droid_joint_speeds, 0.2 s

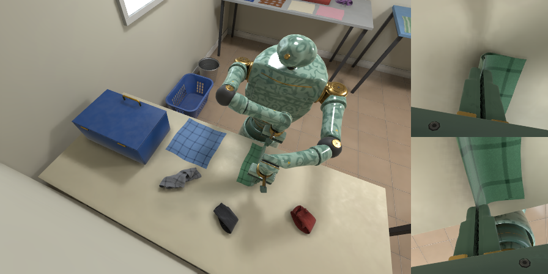R joints 118 2 -104 109 -108 92 -103, 377 39 76, 1 -6 -100, 0 -100 6, 2. L joints 98 10 -81 64 120 -112 90, 615 41 76, -1 -6 -100, 0 -100 6, 2. Torso joints 202. Base. Camera 1031 -47 960, -51 -23 -83, -42 91 1

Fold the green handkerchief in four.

[-0.09, -0.36, -0.11, -0.35, -0.02, 0.02, -0.01, 0.97, -0.17, 0.26, 0.06, 0.21, -0.16, 0.18, -0.16, 0.97, 0.000, 0.000, 0.000, 0.00]
